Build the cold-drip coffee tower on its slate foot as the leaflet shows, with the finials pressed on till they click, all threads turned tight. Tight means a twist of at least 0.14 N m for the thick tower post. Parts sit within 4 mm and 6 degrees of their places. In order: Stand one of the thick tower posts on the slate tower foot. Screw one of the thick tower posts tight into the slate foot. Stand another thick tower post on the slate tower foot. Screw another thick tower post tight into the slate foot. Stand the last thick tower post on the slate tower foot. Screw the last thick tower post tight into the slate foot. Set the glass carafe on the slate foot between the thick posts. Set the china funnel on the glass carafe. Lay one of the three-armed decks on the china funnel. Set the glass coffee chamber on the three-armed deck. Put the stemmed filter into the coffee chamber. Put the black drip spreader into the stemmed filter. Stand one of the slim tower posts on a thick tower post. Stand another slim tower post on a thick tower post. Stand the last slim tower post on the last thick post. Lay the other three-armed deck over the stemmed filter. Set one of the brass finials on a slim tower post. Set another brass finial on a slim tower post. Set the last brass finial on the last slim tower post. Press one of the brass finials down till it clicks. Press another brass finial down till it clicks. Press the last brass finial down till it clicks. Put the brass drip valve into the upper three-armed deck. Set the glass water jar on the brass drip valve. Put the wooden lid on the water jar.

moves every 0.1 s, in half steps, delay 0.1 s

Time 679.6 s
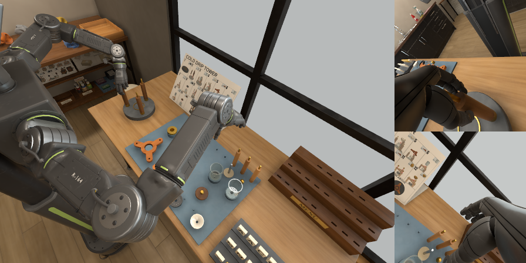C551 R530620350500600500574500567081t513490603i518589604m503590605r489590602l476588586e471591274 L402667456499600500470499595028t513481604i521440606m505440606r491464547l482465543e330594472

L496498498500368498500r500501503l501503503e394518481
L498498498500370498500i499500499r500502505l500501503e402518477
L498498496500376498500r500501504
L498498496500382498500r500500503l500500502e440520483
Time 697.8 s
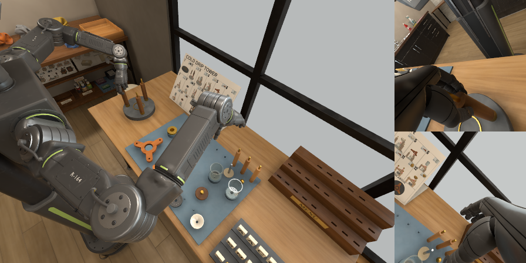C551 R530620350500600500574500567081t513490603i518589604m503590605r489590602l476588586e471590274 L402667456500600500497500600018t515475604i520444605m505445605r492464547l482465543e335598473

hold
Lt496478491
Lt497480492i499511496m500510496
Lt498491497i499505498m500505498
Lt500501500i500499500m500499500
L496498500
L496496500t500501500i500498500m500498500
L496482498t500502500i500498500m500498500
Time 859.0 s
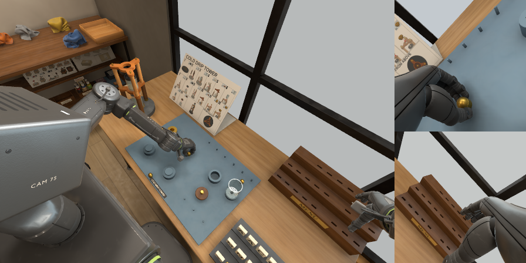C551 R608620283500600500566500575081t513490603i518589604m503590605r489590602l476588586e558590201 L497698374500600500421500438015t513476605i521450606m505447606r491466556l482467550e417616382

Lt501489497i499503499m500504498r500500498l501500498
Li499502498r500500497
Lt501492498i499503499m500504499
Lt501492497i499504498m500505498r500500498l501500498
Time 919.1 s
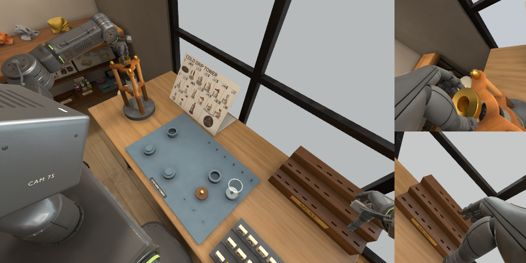C551 R608620284500600500566500575081t513490603i518589604m503590605r489590602l476588586e558590201 L419618455499600500508500400047t513490604i520431605m505430605r492464547l482465543e374586373

L498510498
L500512498
L500512498
L500512496
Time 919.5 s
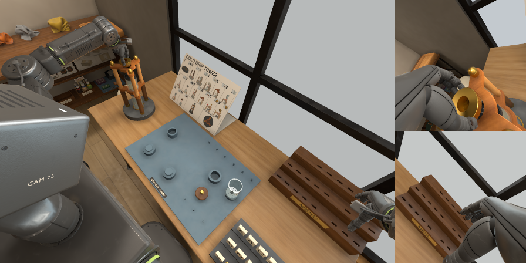C551 R608620284500600500566500575081t513490603i518589604m503590605r489590602l476588586e558590201 L419620455499600500508500400047t513490604i520431605m505430605r492464547l482465543e374586373

L498510496
L498510496
L498510498
L500512498
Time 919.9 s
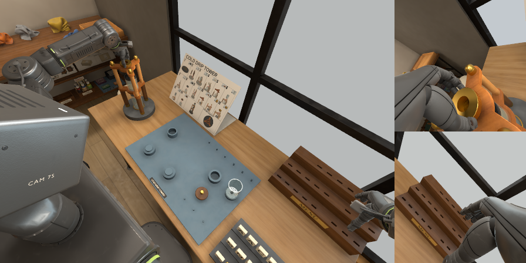C551 R608620284500600500566500575081t513490603i518589604m503590605r489590602l476588586e558590201 L419622455499600500509500400047t513490604i520431605m505430605r492464547l482465543e374587373

L500510498
hold
L498496498
hold
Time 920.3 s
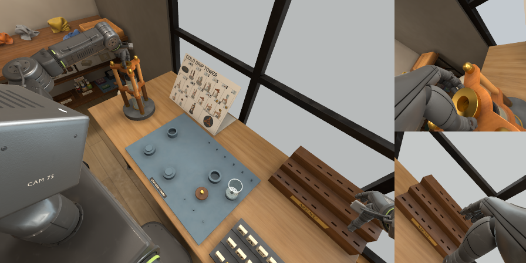C551 R608620283500600500566500575081t513490603i518589604m503590605r489590602l476588586e558590201 L419624455499600500508500400047t513490604i520431605m505430605r492464547l482465543e374588373

hold
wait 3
L500498496t500486499i500507500m500508499
L500498496500502500500t500495500i500502500m500503500
Lt500501500i500499500m500499500
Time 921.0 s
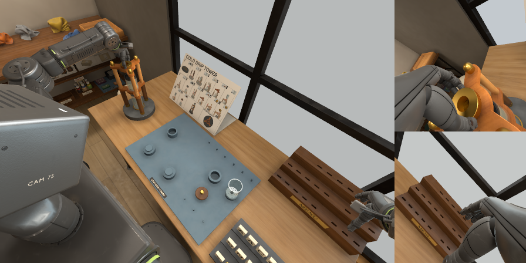C551 R608620284500600500566500575081t513490603i518589604m503590605r489590602l476588586e558590201 L419624455499600500508500400047t513490604i520431606m505430605r492464547l482465543e374588373

L498500498500500500500t500501500m500499500
L498498498t500502500i500498500m500498500
L500494498t500502500i500498500m500498500
L502476494t500506500i500494500m500495500r500501501l500500501
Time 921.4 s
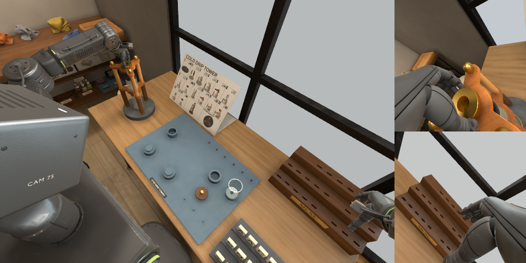C551 R608620284500600500566500575081t513490603i518589604m503590605r489590602l476588586e558590201 L419623455499600499508500400052t513493605i520428605m505428605r492464547l482465543e374588373

L508458488500504500500t500510500i500490500m500490500r500502503l500501503
L530448466500510500500t500509500m500492500r500501505
L553452441500518500500r500501504l501502503
L573468419500526500500l501501503
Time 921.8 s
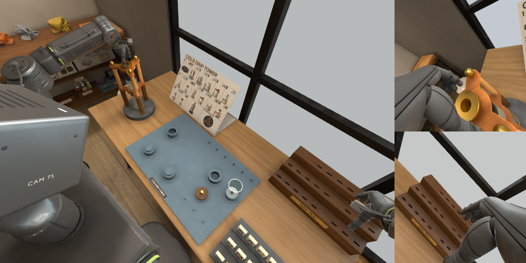C551 R608620284500600500566500575081t513490603i518589604m503590605r489590602l476588586e558590201 L424616451499600500503500400072t512503605i520419606m505419605r492466551l482467546e373586372

L585484407500530500500r500500502l501501502
L591500401500532500500r500500502e496494496
L593510401498532500500l500500501
L591516401498532498500r500500502l500500501
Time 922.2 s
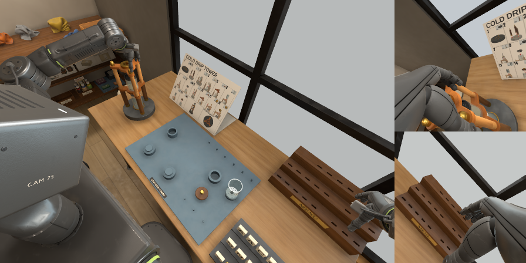C551 R608620283500600500566500575081t513490603i518589604m503590605r489590602l476588586e558590201 L439615435498600501485501401072t512503605i520418606m505419605r492466554l482468548e372586372

L591520401498534498500l500500501
L591524401498534498500l500500501
L591526401498532500500e528482512
L591528401498532498500
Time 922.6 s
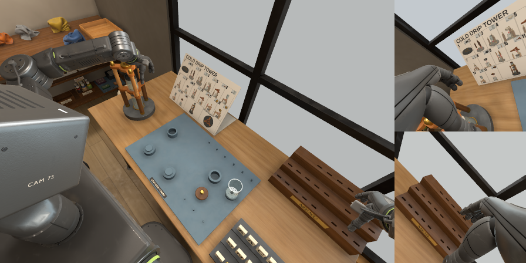C551 R608620283500600500566500575081t513490603i518589604m503590605r489590602l476588586e558590201 L455619418498600501466500406072t513503605i520418605m505419605r492466555l482468550e375584373

L591530401498532498500
L591534401498532498500
L589536401498532498500
L589536403498532498500e566478519
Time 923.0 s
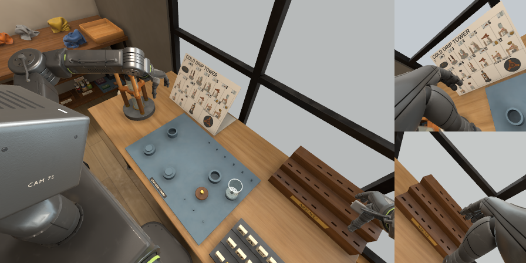C551 R608620283500600500566500575081t513490603i518589604m503590605r489590602l476588586e558590201 L471624401499600501449500414072t513503605i520418605m505419605r492466555l482468550e383581376

L589538403498532498500e574478519
L589540403498532500500e582482519
L587544403498532500500e588488517
L587544405498532498500e594492513
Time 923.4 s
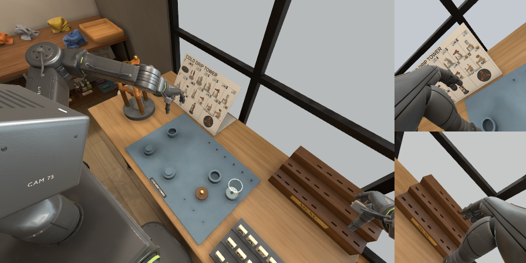C551 R608620283500600500566500575081t513490603i518589604m503590605r489590602l476588586e558590201 L489632383498600501432500427072t513503605i520418605m505419605r492466555l482468550e397578379

L587546405498532498500e598496511
L587548405498532498500e604502507
L585548405498532498500e608510502
L585550405498532498500e610516496
